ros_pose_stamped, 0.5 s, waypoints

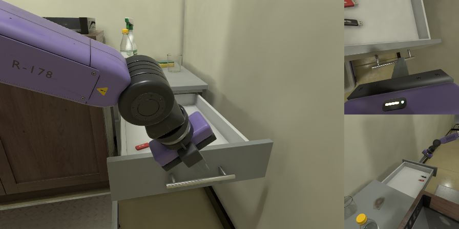R 597 -114 69, 51 30 -81, 85 0 53, 0. Camera 441 -471 367, 21 89 -41, 97 -23 2
pose: {position: {x: 0.5974, y: -0.1144, z: 0.0691}, orientation: {x: 0.641, y: 0.703, z: 0.297, w: 0.089}}
gripper: {position: 0.0000}

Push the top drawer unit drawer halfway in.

pose: {position: {x: 0.5979, y: -0.1125, z: 0.0661}, orientation: {x: 0.640, y: 0.703, z: 0.296, w: 0.089}}
gripper: {position: 0.0008}
